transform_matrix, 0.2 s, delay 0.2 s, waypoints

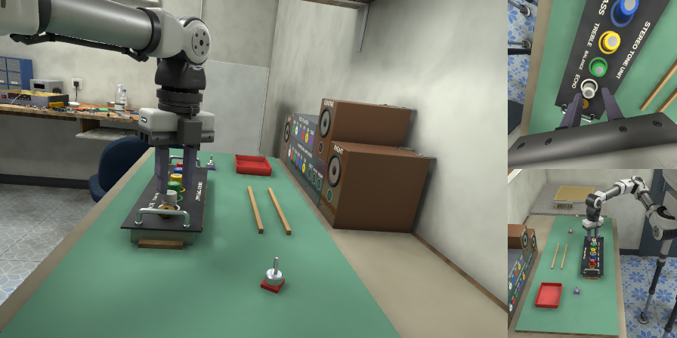R 606 -113 91, -1 0 -100, 89 45 -1, 35. Base. Camera 579 -616 272, 29 92 -27, 95 -27 12
matrix: -0.449 0.894 -0.007 0.606 0.894 0.449 -0.003 -0.113 0.001 -0.007 -1.000 0.091; gripper: 0.035
base: 0.000 0.000 0.000

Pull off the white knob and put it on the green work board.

matrix: -0.450 0.893 -0.003 0.599 0.893 0.450 -0.002 -0.113 0.000 -0.003 -1.000 0.094
base: -0.001 0.000 0.000
